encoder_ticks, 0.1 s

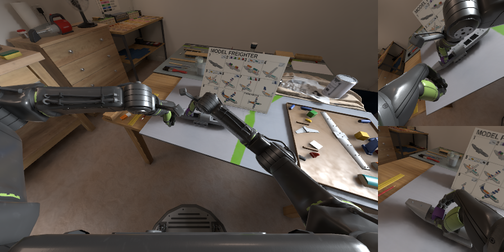R joints 51 15 -52 89 20 -73 76, 606 -5 70, 17 41 -90, 96 -26 6, 23, tips 15 28 124, 23 67 125, 7 65 126, -10 43 56, -22 42 51. L joints 98 41 -97 122 60 -69 70, 453 78 141, 0 -1 -100, -95 32 0, 0, tips 15 -41 124, 24 -49 125, 6 -50 125, -10 -41 61, -21 -40 55. Torso joints 277. Base. Head 0 49. Camera 99 1 534, 65 0 -76, 0 -100 0
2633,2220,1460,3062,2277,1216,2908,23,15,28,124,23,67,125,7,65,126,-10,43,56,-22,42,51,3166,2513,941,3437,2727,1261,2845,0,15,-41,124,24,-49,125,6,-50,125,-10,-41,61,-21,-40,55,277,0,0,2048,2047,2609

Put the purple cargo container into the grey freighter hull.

2627,2220,1457,3058,2272,1221,2909,8,12,41,120,22,58,123,6,57,123,-11,42,57,-22,42,51,3166,2512,941,3436,2727,1261,2844,0,15,-44,123,23,-47,124,6,-48,124,-10,-42,61,-21,-40,55,277,0,0,2048,2047,2608
